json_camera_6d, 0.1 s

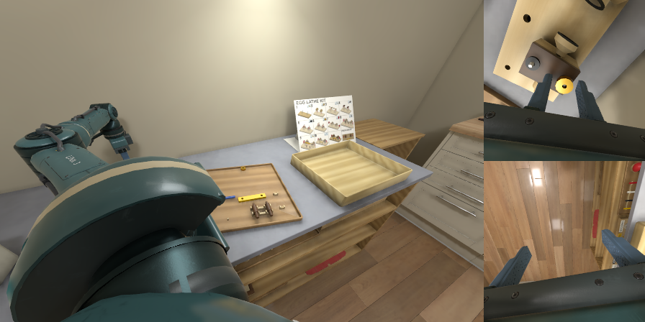R 430 92 154, 0 82 57, -54 -48 69, 110. L -480 4 679, 0 82 57, -67 -42 61, 38. Base. Head 57 34. Camera 497, 0 -83 -57
{"right": {"position": [0.430, 0.092, 0.154], "rotation": [-0.842, 0.305, -0.445, -0.540, -0.476, 0.694], "gripper": 0.110}, "left": {"position": [-0.480, 0.004, 0.679], "rotation": [-0.742, 0.379, -0.553, -0.671, -0.420, 0.612], "gripper": 0.038}, "base": [0.000, 0.000, 0.000], "head": [1.000, 0.600]}

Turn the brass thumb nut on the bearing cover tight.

{"right": {"position": [0.430, 0.092, 0.154], "rotation": [-0.842, 0.305, -0.446, -0.540, -0.476, 0.694], "gripper": 0.110}, "left": {"position": [-0.480, 0.004, 0.679], "rotation": [-0.332, 0.533, -0.778, -0.943, -0.188, 0.273], "gripper": 0.038}, "base": [0.000, 0.000, 0.000], "head": [0.999, 0.600]}
